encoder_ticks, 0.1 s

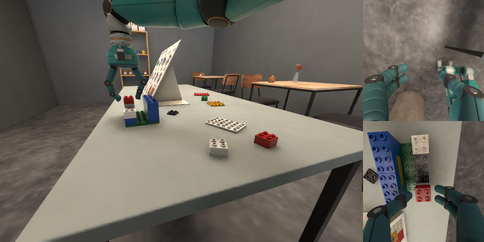R joints 116 32 -63 48 81 -97 -45, 665 -67 71, -1 1 -100, 8 100 1, 45, tips 0 -32 145, 12 30 147, -12 30 146. L joints 136 125 -83 131 -66 101 -52, 331 391 195, 0 0 -100, 0 -100 0, 60, tips 0 39 145, 12 -38 147, -12 -38 147. Torso joints 308. Base. Camera 171 -39 150, 85 -39 -35, -42 -91 0
3371,2409,1336,2597,2968,948,1541,45,0,-32,145,12,30,147,-12,30,146,3599,3466,1109,3543,1294,3193,1456,60,0,39,145,12,-38,147,-12,-38,147,308,0,0,2048

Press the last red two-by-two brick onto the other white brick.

3375,2460,1333,2683,2996,927,1576,60,0,-39,145,12,38,146,-12,38,146,3598,3465,1108,3545,1293,3191,1458,60,0,39,145,12,-39,147,-12,-39,147,309,0,0,2048
